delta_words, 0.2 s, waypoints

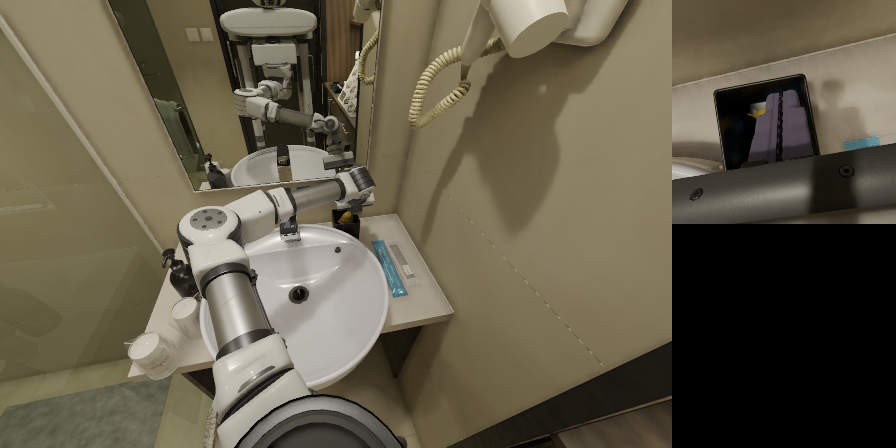R 52 520 663, -4 81 58, 98 -7 16, 2. Base. Camera 649, 0 67 74, 100 0 0

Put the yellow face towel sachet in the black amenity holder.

R up 1 close 2
